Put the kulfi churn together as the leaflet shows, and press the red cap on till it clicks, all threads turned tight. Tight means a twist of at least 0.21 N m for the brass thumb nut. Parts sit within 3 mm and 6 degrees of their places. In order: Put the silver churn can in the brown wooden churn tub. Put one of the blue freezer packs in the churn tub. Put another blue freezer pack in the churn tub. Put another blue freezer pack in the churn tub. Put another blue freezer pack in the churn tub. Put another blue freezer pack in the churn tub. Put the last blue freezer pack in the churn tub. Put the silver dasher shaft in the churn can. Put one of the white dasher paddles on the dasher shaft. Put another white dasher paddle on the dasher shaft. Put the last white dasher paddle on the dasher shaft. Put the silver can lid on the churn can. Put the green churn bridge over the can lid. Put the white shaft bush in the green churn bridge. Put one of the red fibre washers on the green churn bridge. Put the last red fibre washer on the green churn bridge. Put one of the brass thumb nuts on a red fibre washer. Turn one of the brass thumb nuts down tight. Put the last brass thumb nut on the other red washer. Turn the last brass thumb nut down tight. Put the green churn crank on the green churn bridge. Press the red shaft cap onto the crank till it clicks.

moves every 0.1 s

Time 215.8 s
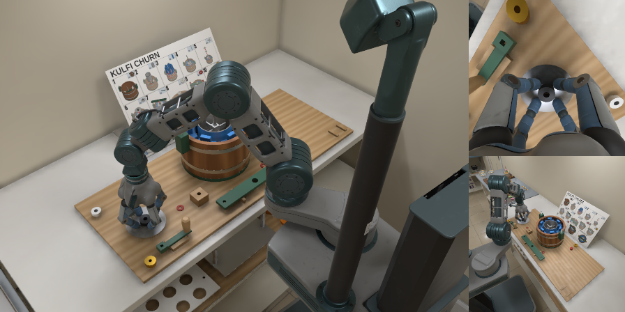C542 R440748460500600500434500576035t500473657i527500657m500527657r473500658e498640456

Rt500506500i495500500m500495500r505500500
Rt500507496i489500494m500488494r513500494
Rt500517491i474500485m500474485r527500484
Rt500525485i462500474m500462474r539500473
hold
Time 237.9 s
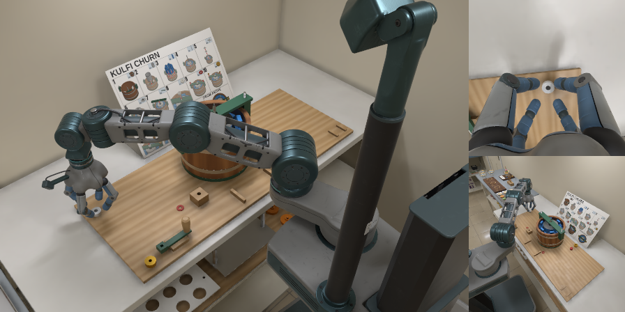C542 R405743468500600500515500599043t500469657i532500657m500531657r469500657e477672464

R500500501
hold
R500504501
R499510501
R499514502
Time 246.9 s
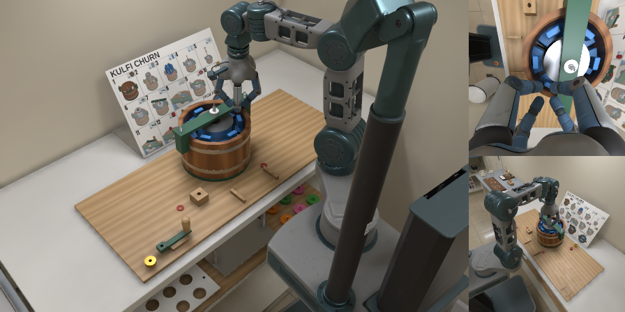C542 R508701527499600500500500600027t500476657i522500656m500522657r478500657e564630486

R551520498500491500500
R551521499500491499500
R550522499499490499500e535499490
R546527499499490500500
R540535499500489500500
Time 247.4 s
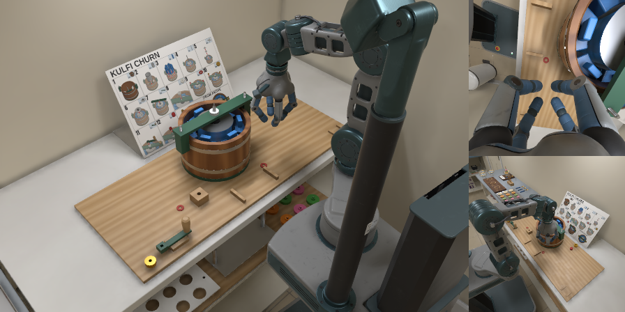C542 R533714526500600500482500598030t500475657i524500657m500525657r476500657e583629479

R528543499500489500500
R516549499500489499500
R507551500500490500500
R502548500500491500500
R500539500500493500500
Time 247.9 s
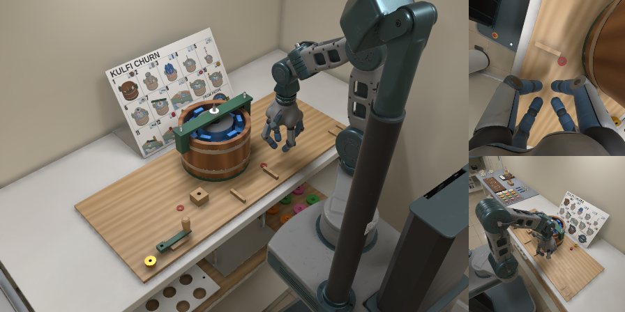C542 R540740526500600499464501593030t500475657i524500657m500525657r476500657e580629485

R500527500
R500514500501499500500
R500505500
hold
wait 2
Ri510500500
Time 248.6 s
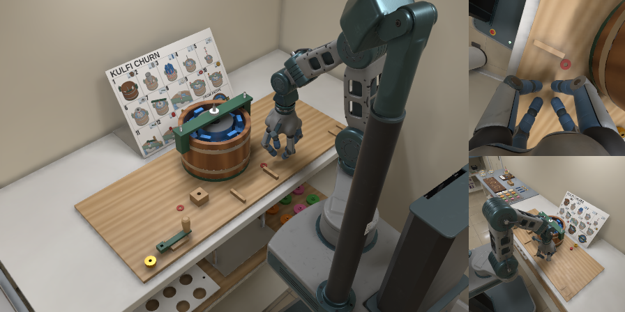C542 R540745526500600500462500593030t500475657i524500657m500525657r476500657e576630488

Ri512500501
Ri519500504
Ri519500503
Ri519500502
Ri520500501
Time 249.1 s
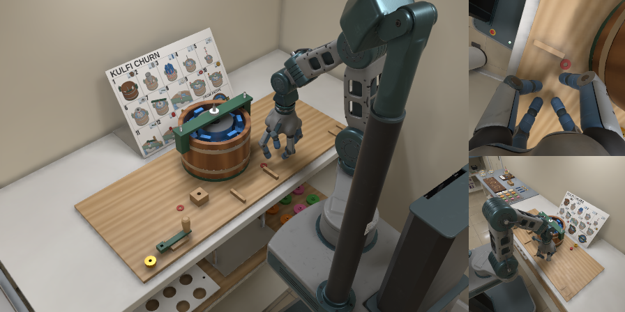C542 R540745526500600500462500593030t500475657i547500661m500525657r476500657e576630488

Ri520500500
Ri520500499
Ri520500498
Ri519500497
hold
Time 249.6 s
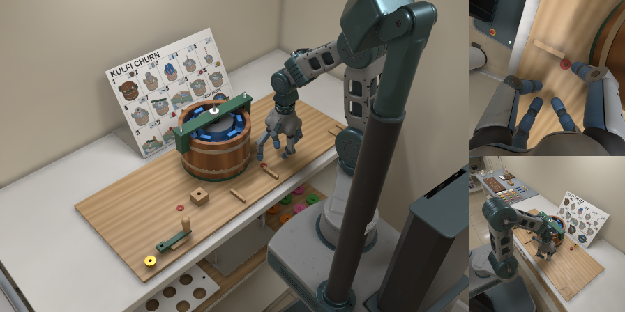C542 R540745526500600500462500593030t500475657i575500660m500525657r476500657e576630488

hold
R497503499
R495506498
R496509498
R499510499
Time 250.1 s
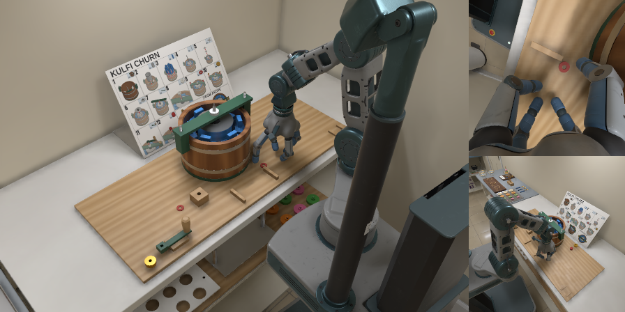C542 R538747526501600500462500593030t500475657i582500658m500525657r476500657e574631490

R500510500
R500509501
R500506500
hold
R502501499
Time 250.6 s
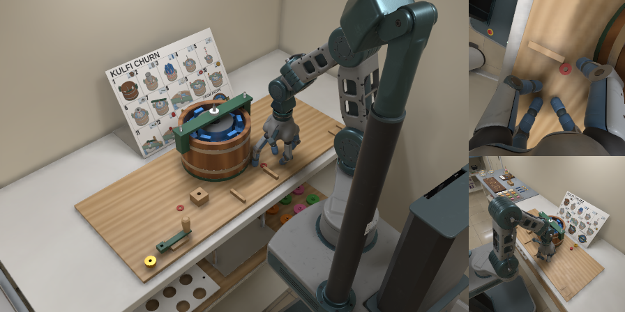C542 R538751526500600500462500593030t500475657i582500658m500524657r476500657e572632492

R505501499
R508501499
R510501499
R512501500
R514501500
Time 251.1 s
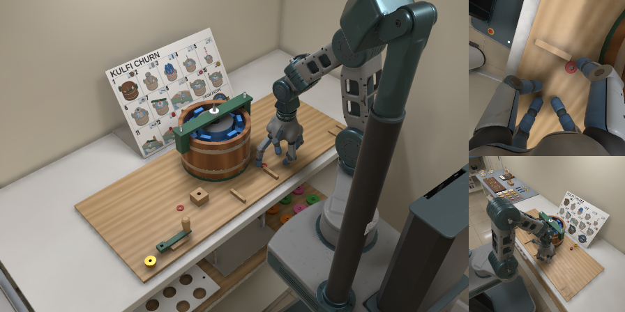C542 R542751526500600500462500592030t500475657i583500658m500525657r476500657e574631491

R515501499e513501498
R515501499
R516501499
R515501499
R516501499
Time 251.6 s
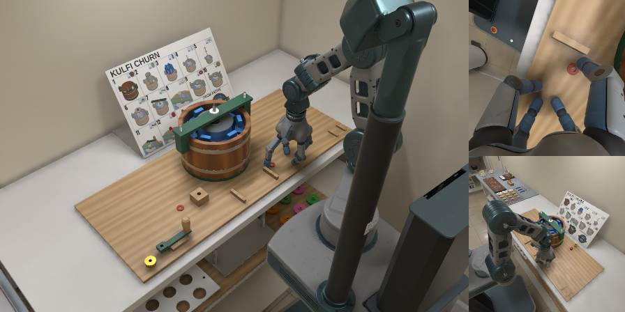C542 R549751525500600500462500592030t500475657i583500658m500525657r476500657e580631489

R517501499e513501497
R516501500e513502497
R514501499e510501497
Re506501498
R501500500
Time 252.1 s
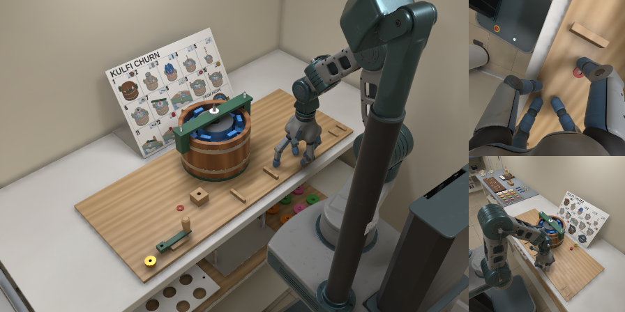C542 R555751525500600500462500592030t500475657i583500658m500525657r476500657e585632488

R500497500
R499493500
R499487500
R500484500
R500489500
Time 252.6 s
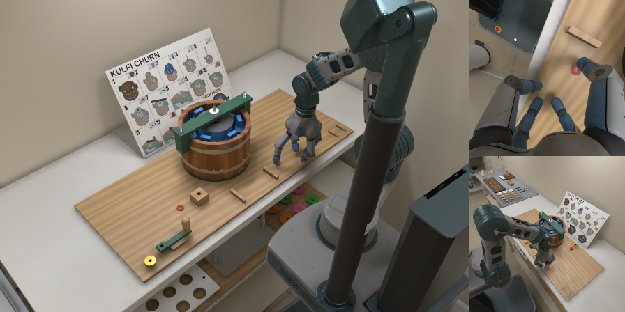C542 R555746525500600500462500593030t500475657i583500658m500525658r476500657e587631485

R500496500
hold
hold
hold
R498494498i489500500
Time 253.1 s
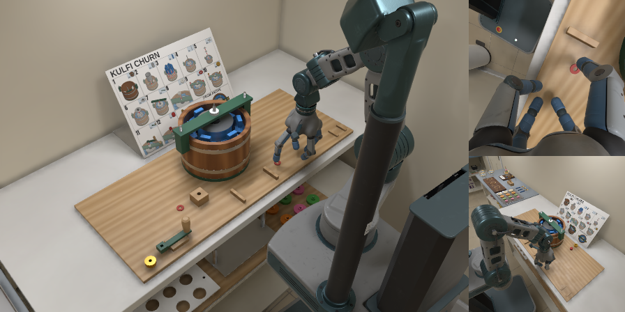C542 R555745525500600500462500593030t500475657i583500658m500525658r476500657e588631484

R495489495
R485485486500502501500i489500499
R475483476500503500500i489500499
R468481470500503500500i489500500
R464480467500503500500i487500500
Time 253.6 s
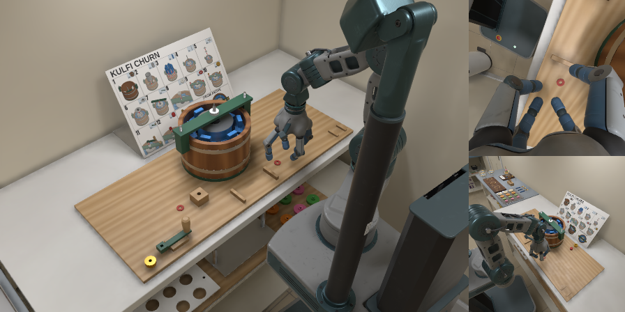C542 R543736514500600501466499594030t500475657i565500657m500525658r476500657e590629478

R463480466499504500500i487500500
R463480466499504500500i488500500
R462481466499504500500i488500500
R460482467499503500500i488500500
R458485469499503500500i488500500
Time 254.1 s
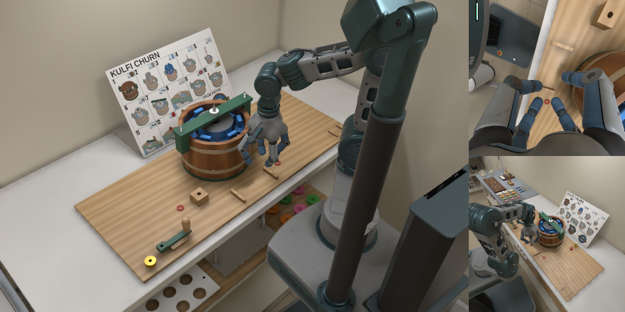C542 R525726498500600500472500596030t500475657i549500657m500525658r476500657e586629478

R456488471499504500500i488500500
R454491474500504500500i488500500
R452493476500504500500i488500500
R451495478499504501500i488500500
R450498480499503501500i494500500m500499500
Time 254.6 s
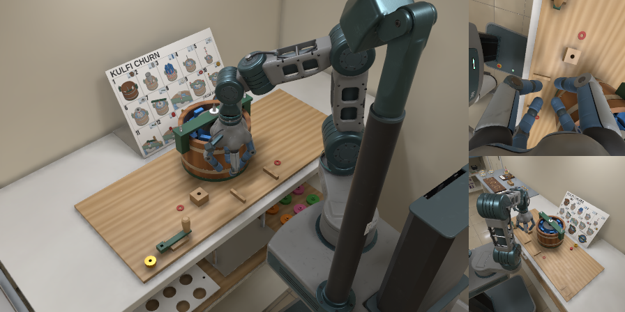C542 R497721483500600500480500598030t500475657i531500658m500525658r476500657e566629480

R449501483500503501500t500506498i494500497m500490496r509500497
R448502484500503501500t500500501i496500500m500499500r499500500
R448502485500504501500t500503499i492500498m500494498r506500498e452513496
R450504485500504501500t500497501i497500501m500505501r496500501
R458511487500503501500i499500501m500504501r497500501
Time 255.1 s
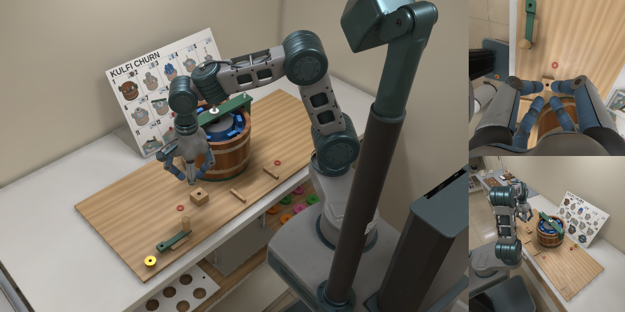C542 R470723475500600500486500599025t500477657i524500656m500521656r479500656e540634479

R467517490500503501500
R482519496
R495515500500501501500
R501509501
R501503500
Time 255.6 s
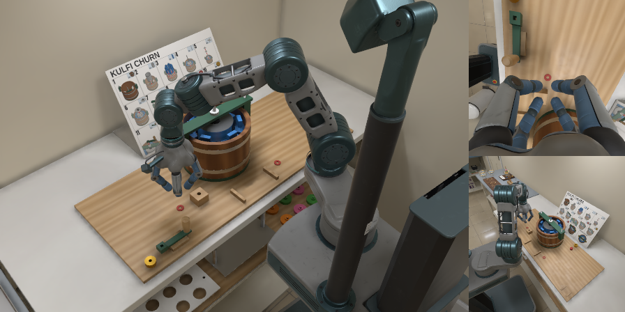C542 R464731474500600500489500599029t500476657i525500657m500524657r476500657e530638477

hold
hold
hold
Rt500496502i505500502m500504502r494500502
Rt500480506i520500505m500520506r475500506
Rt500459506i564500501m500545506r444500504
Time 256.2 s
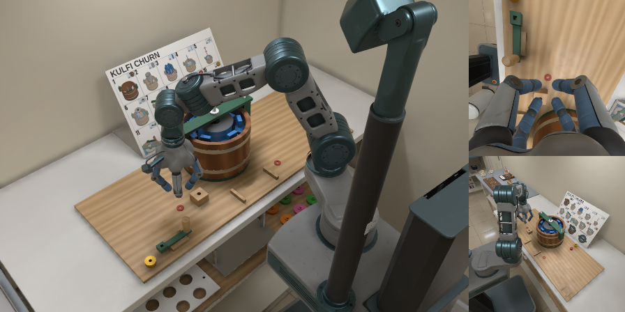C542 R464730473500600500489500599040t500470660i530500659m500529659r470500659e530638477

Rt500445500i588500484m500559500r421500490
Rt500451495i577500477m500552495r431500483
Rt500469493r456500482
Rt500486496i519500487
Ri508500493r486500490
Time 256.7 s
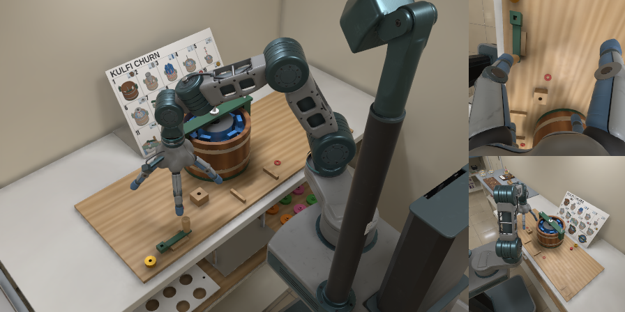C542 R464730473500600500489500599160t500409658i618500643m500590659r389500648e530638477

Rr489500491
Rt500510501m500500499
Rt500530507m500480506
Rt500536507
Rt500536503m500480505
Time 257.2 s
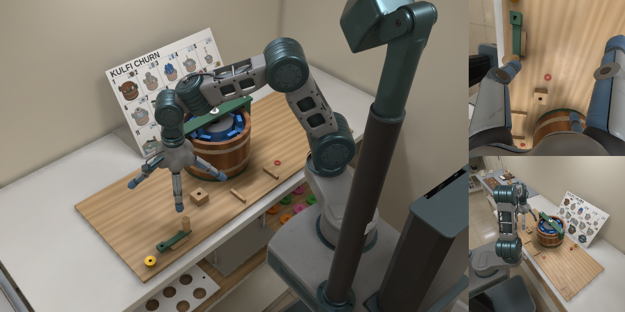C542 R464730473500600500489500599141t500425662i624500638m500585660r377500639e530638477

Rt500535498m500480503
Rt500528495m500480502
Rt500521494m500480501
Rm500480500
Rm500480499
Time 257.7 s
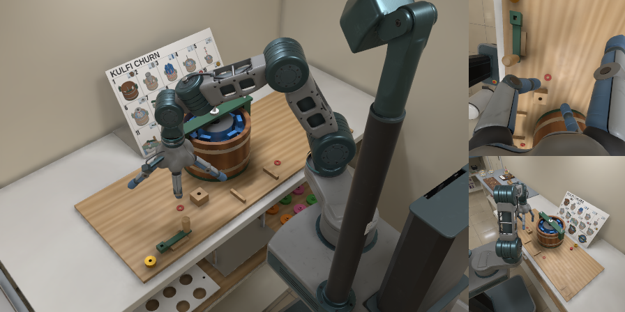C542 R464730473500600500489500599061t500472658i624500638m500553665r376500639e530638477

Rm500483498
Rm500488498
Rm500492497
Rm500494497
Rm500494497
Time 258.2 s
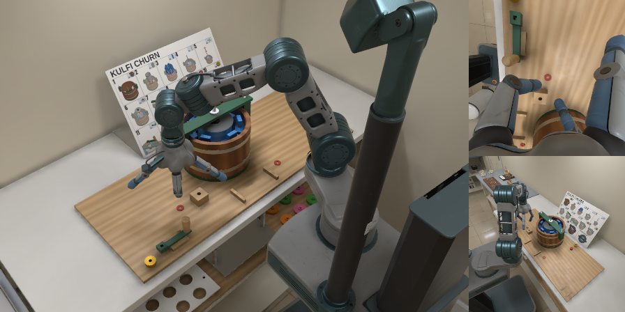C542 R464730473500600500489500599041t500473657i624500638m500534662r376500639e530638477

Rm500494497
R500501500m500494497
R499506501
R498513501
R498525501m500499499
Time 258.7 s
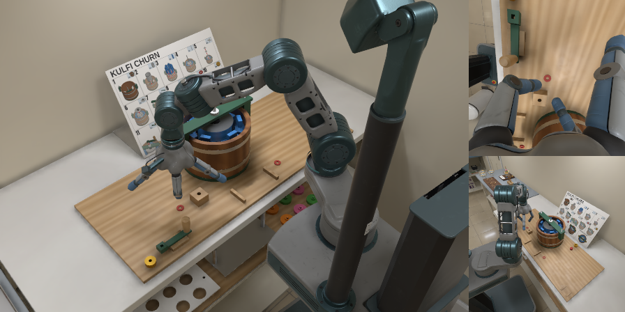C542 R463733474500600500489500599034t500473657i624500638m500527658r376500639e529639477

R500535500
R500537500
R500532500
R500524500
R501516500
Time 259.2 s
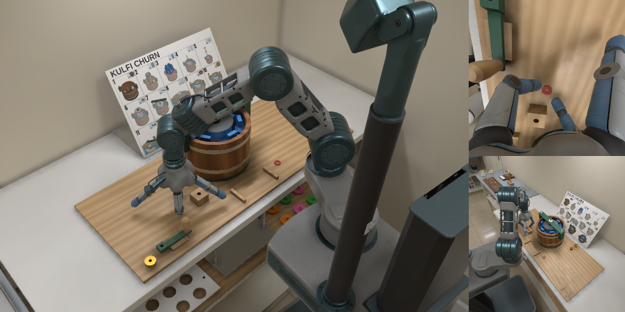C542 R463750474500600500489500599034t500473657i624500638m500526657r376500638e522644477

R501508500
hold
Rm500500501
Rt500501501
Rm500500502
Rt500511500m500489500
Rt500505500m500495500
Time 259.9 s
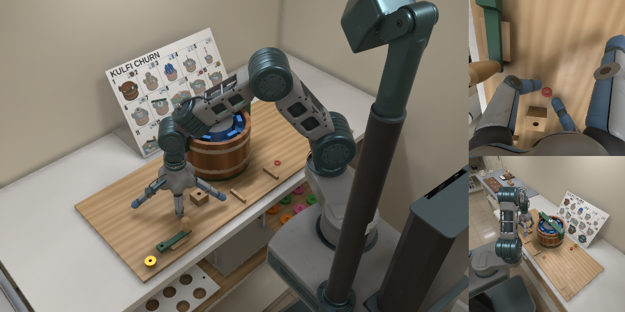C542 R463751474500600500489500599033t500474658i624500638m500526658r376500638e522644477

Rt500515493i498500502m500479490r501500501
Rt500524486i495500504m500462477r504500504
Rt500529480i493500506m500454465r507500506
Rt500520486i493500506m500468474r507500506
Ri493500505r507500506
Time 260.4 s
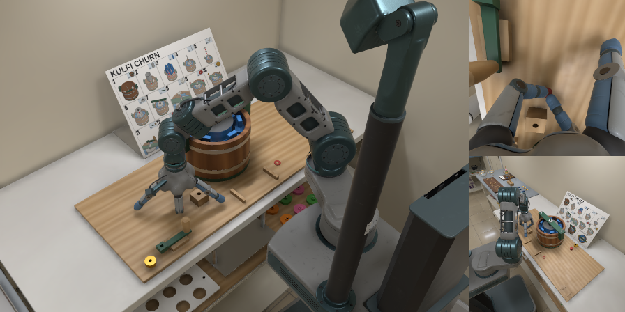C542 R463752474500600500489500599003t500489652i618500643m500511652r382500643e522644477

Ri493500505r507500505
Ri493500505r507500505
Ri493500505
Ri493500505r506500504
R500500500i493500504r506500504
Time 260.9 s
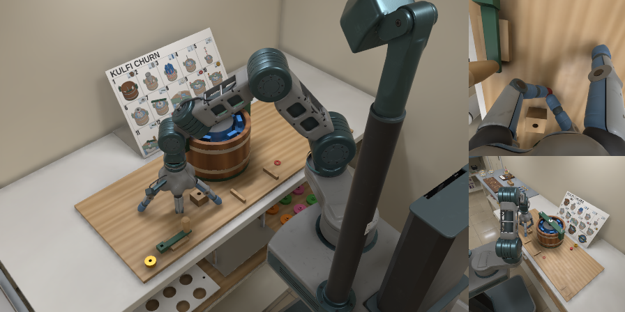C542 R463752474500600500489500599003t500489652i609500650m500511652r390500649e522644477

R500494500i497500502
R500486500500498500500
R500471500500490500500i498500501r501500500
R500459500500480500500i499500500
R500451500500473500500
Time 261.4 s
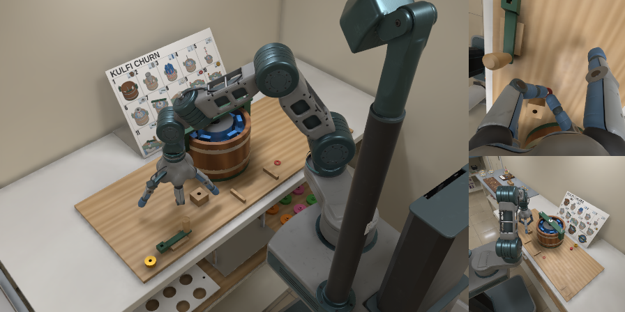C542 R463741474500600500474500597003t500489652i603500654m500511652r395500653e526640477

R500447500500469500500i499500501r503500502
R500445501500468499500i496500502r505500503
R500445503501467499500
R500447510501465499500i501500499r501500500
R500450518500464499500i500500499
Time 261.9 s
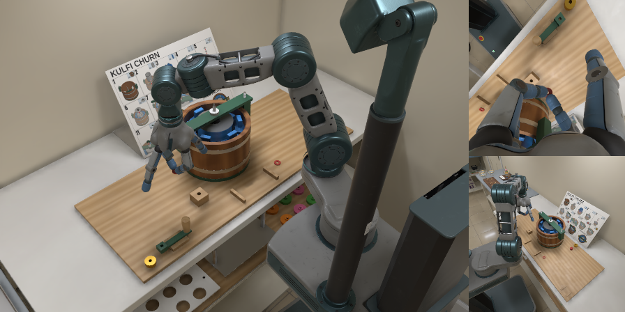C542 R463712476499600500424499565003t500489652i600500655m500511652r400500655e535635478

R501457530500463499500i499500500r501500500
R501464540500463500500i497500501r503500501
R502472547500465500500i496500502r504500502
R502478549501468499500
R501483547501471499500
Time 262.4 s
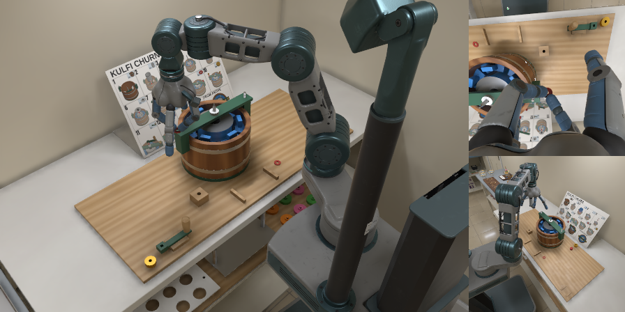C542 R464694496500600500400500506003t500489652i598500656m500511652r402500656e535635484

R501486541501474500500e492499509
R500496526500481500500e494496499
R499505509500489500500e496497497
R499506502e498500500
R501502502500499500500e500500500
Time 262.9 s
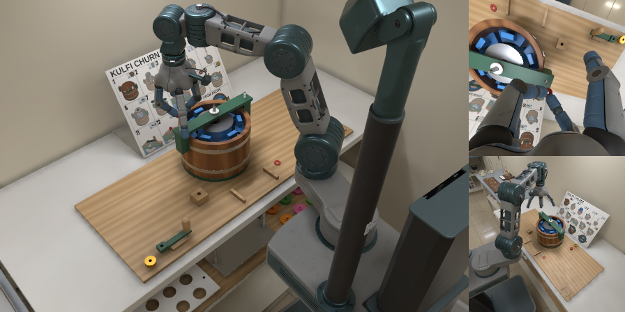C542 R464693508500600500403500476003t500489652i597500656m500511652r403500656e533634485

Re500501501
R499500499
hold
hold
R500506500
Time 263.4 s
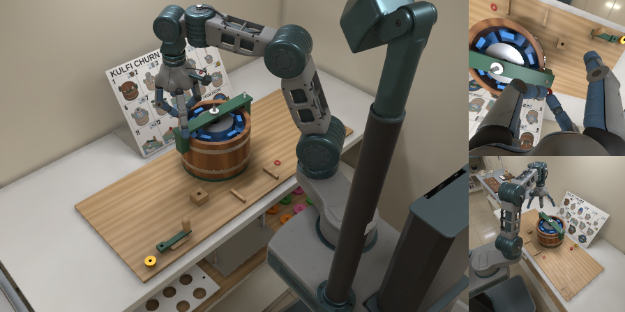C542 R464694508500600500403500476003t500489652i597500656m500511652r403500656e533634486

R500512500
R501518501
R501520501
R501517500
R500512500
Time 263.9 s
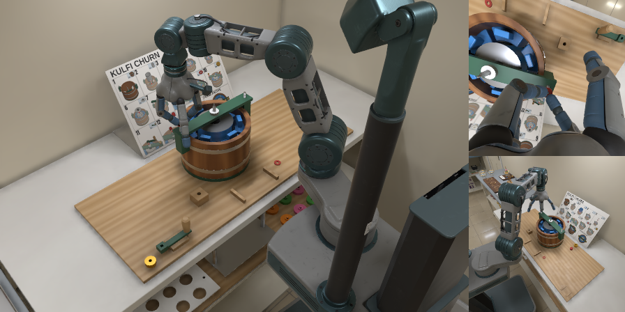C542 R465702508500600500403500476003t500489652i597500656m500511652r403500656e533635486

R500506500
hold
hold
R500500499
R500496499
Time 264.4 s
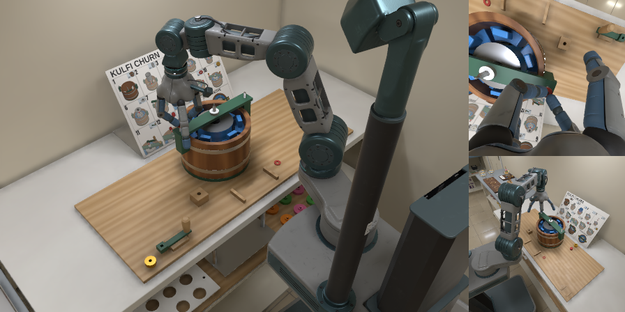C542 R465702508500600500403499476003t500489653i597500656m500511652r403500656e534635486

R499499499
R500505499
R500506500
hold
hold
Rt500520486i501500500m500468474
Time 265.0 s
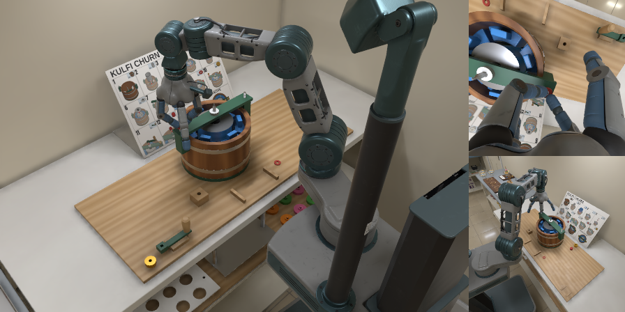C542 R465703508500600500403500476003t500489652i597500656m500511653r403500656e533635486

Rt500513492i508500496m500477484r493500496
Rt500498501i515500492m500497498r482500489
Rt500487504i519500488m500513504r481500488
Rt500485505i515500490m500516505r484500490
Ri512500491m500516505r489500492
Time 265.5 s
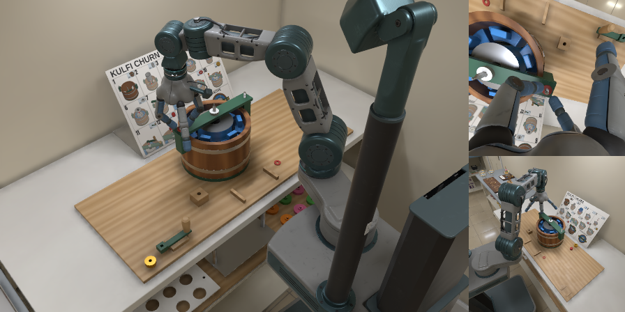C542 R465703508500600500403500476020t500479656i614500646m500518655r385500645e533635486

Rt500495502i510500492m500508503r491500493
Rm500502501
hold
Rr498500498
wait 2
R500494500t500501500m500499500
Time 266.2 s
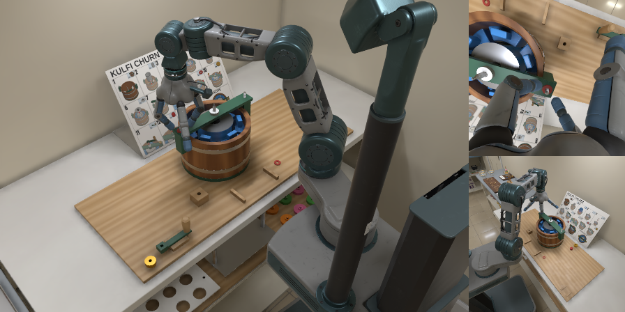C542 R465703508500600500403500476032t500474658i624500638m500526658r376500638e533635486

R502488500
R511484502500501500500t500501500
R522483505
R537488507500502500500
R547494509
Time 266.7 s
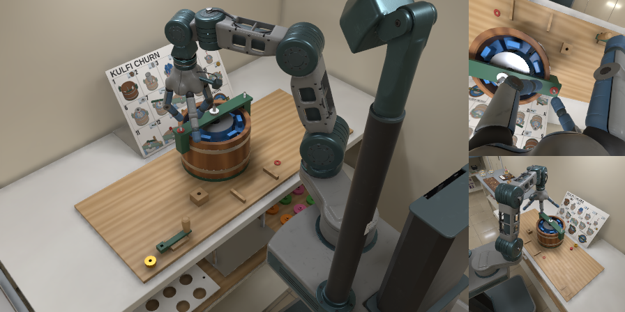C542 R473696509500600500403500478030t500475658i624500638m500525658r376500638e542632485

R552498510500502499500
R553500510
R552503510500502499500
R551506510
R551509510500502500500
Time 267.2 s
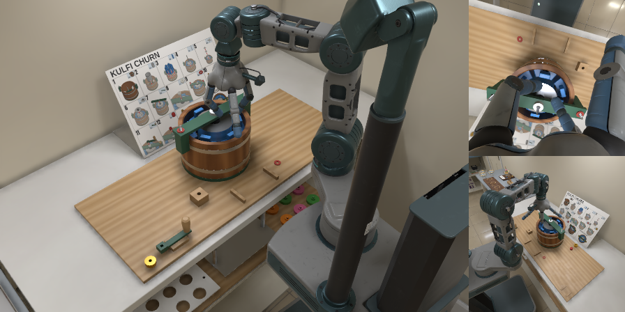C542 R501697514500600500402500481030t500475658i624500638m500525658r376500638e566629482

R550512509
R549515509499502499500
R548519509499502499500
R544525509500502499500
R540530507500502499500
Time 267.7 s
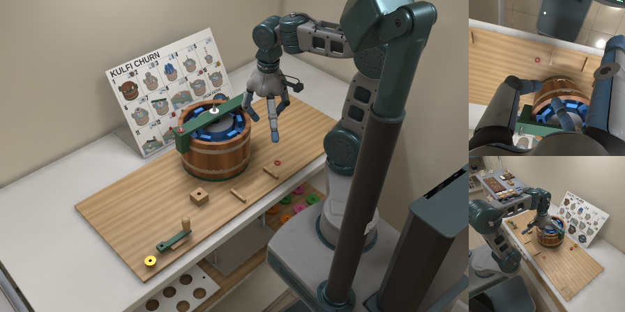C542 R525705519500600500401499483030t500475658i624500638m500525658r376500638e583629476

R531538506500502500500
R522545505500502500500e504499505
R512550502500502499500e494499513
R505551501501502500500e485500516
R500548500501502500500
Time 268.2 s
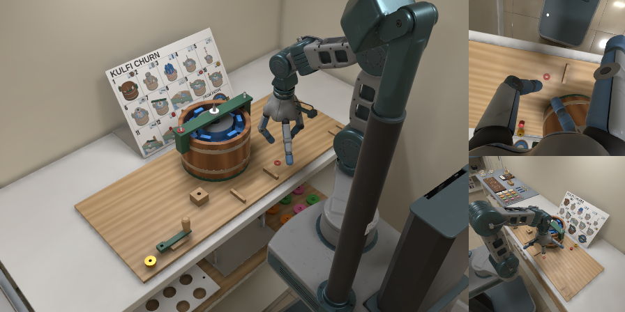C542 R537731521500600500401500487030t500475658i624500638m500525658r376500638e583629480

R500542500
R500530500
R499518500e493503511
R499508499
R500503500
